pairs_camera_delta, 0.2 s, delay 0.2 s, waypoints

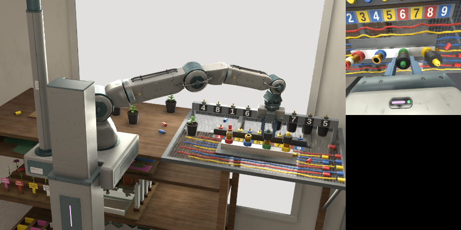R 408 80 1964, -4 92 39, 97 12 -19, 36. Base. Camera 962, 3 -92 -40

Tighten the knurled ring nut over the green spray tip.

position x=+3 y=+0 z=+1 rotation rx=-1.1 ry=+25.4 rz=+10.5 grip=-10 | base forward=+0 left=+0 turn_left=+0.0
